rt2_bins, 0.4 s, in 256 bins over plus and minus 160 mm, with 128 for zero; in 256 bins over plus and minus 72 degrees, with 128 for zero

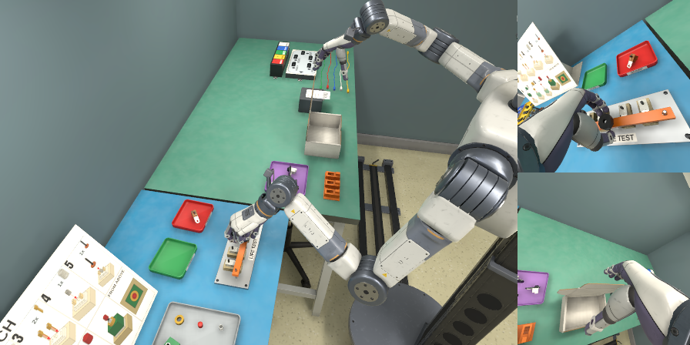R 599 -126 374, 0 0 -100, 100 0 0, 96, tips 15 -12 123, 21 106 124, 4 106 125, -13 107 122, -28 104 102. L 516 406 64, 0 -1 -100, -65 -76 1, 37, tips 15 -21 124, 24 -73 125, 6 -73 125, -10 -40 65, -21 -39 58. Camera 81 846 886, 48 -56 -67, -76 -66 0

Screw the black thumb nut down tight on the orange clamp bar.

0 128 128 128 128 128 128 0 128 128 128 128 128 128 128 128 128 128 128 128 128 128 128 128 129 129 128 127 213 158 128 128 128 128 128 128 128 128 128 128 128 129 128 128 128
